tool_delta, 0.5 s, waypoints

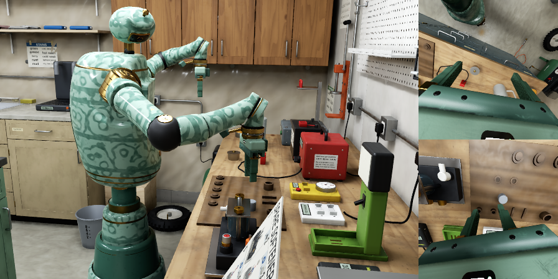R 132 396 1139, -1 100 0, -20 0 98, 42. L -41 232 1830, 0 100 0, -4 0 100, 110. Base. Camera 542, 0 24 97, 100 -1 0

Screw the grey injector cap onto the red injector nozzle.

R481542539500500456503 L500500500 B500500500
